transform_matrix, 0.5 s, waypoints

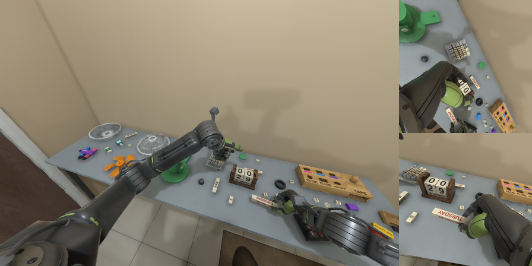R 436 -168 71, 7 43 -90, 99 -16 0, 5, tips 15 33 124, 16 61 125, 7 44 64, -9 41 57, -21 41 52. L 549 20 207, 41 -81 -43, -33 -57 75, 20, tips 15 -22 124, 15 -71 125, 7 -44 74, -10 -40 67, -22 -39 60. Base. Head 17 36. Camera 106 46 603, 77 23 -59, 30 -95 1
right matrix: 0.141 0.987 0.073 0.436 0.888 -0.159 0.432 -0.168 0.438 0.004 -0.899 0.071; gripper: 0.005; thumb: 0.015 0.033 0.124; index: 0.016 0.061 0.125; middle: 0.007 0.044 0.064; ring: -0.009 0.041 0.057; little: -0.021 0.041 0.052
left matrix: 0.851 -0.332 0.406 0.549 0.162 -0.570 -0.805 0.020 0.499 0.751 -0.432 0.207; gripper: 0.020; thumb: 0.015 -0.022 0.124; index: 0.015 -0.071 0.125; middle: 0.007 -0.044 0.074; ring: -0.010 -0.040 0.067; little: -0.022 -0.039 0.060
base: 0.000 0.000 0.000
head: 0.305 0.630

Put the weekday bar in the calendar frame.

right matrix: 0.513 0.792 0.331 0.490 0.513 -0.592 0.622 -0.140 0.689 -0.149 -0.709 0.131; gripper: 0.000; thumb: 0.016 0.044 0.121; index: 0.018 0.050 0.122; middle: 0.007 0.045 0.063; ring: -0.010 0.041 0.057; little: -0.021 0.041 0.051
left matrix: 0.852 -0.331 0.406 0.547 0.162 -0.571 -0.805 0.007 0.499 0.751 -0.432 0.211; index: 0.015 -0.072 0.125; middle: 0.006 -0.044 0.074; ring: -0.010 -0.040 0.066; little: -0.021 -0.039 0.060
base: 0.001 0.000 0.000
head: 0.305 0.628
